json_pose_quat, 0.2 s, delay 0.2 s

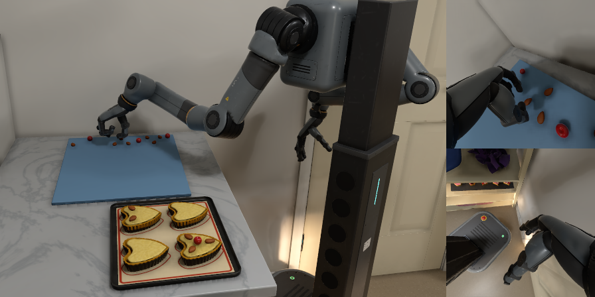R 152 -183 782, -54 4 -84, 83 20 -52, 96, tips 17 -13 122, 29 106 123, 6 107 125, -18 107 121. L 615 377 857, -1 -1 -100, -79 -61 1, 11, tips 18 -27 108, 26 -66 109, 6 -43 75, -13 -40 66. Base. Camera -615 1225 1432, 60 -70 -38, -75 -66 4
{"right": {"position": [0.152, -0.183, 0.782], "rotation": [0.229, -0.613, -0.739, 0.161], "gripper": 0.096, "thumb": [0.017, -0.013, 0.122], "index": [0.029, 0.106, 0.123], "middle": [0.006, 0.107, 0.125], "ring": [-0.018, 0.107, 0.121]}, "left": {"position": [0.615, 0.377, 0.857], "rotation": [0.004, 0.898, -0.441, -0.001], "gripper": 0.011, "thumb": [0.018, -0.027, 0.108], "index": [0.026, -0.066, 0.109], "middle": [0.006, -0.043, 0.075], "ring": [-0.013, -0.040, 0.066]}, "base": [0.000, 0.000, 0.000]}

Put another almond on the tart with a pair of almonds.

{"left": {"position": [0.614, 0.378, 0.832], "gripper": 0.012}}
